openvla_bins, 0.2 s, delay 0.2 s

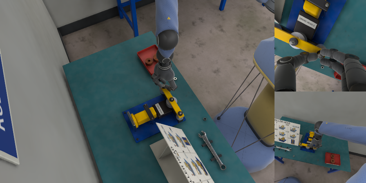R 145 -31 1243, 8 51 86, -73 -56 40, 6, tips 0 -18 159, 15 9 160, -15 10 161. Base. Camera 1182, -8 -51 -86

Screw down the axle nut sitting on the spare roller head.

128 128 128 134 165 190 0 128 130 127 128 126 127 128 126 126 128 128 128
